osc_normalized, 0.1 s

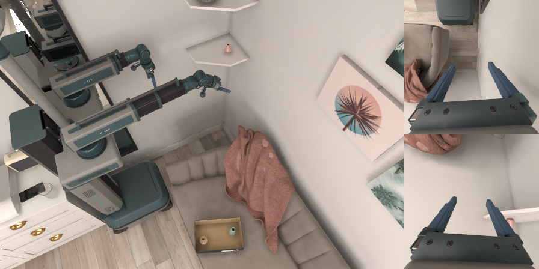R 825 -92 1213, 65 12 -75, -20 98 -1, 72. L 474 209 1153, 0 0 -100, -9 100 0, 80. Camera 312 -957 2352, 19 48 -86, 90 -44 -4

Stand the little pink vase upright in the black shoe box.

[0.061, 0.141, -0.002, 0.002, -0.012, 0.024, -0.81, 0.000, 0.000, 0.000, 0.000, 0.000, 0.000, -1.00]
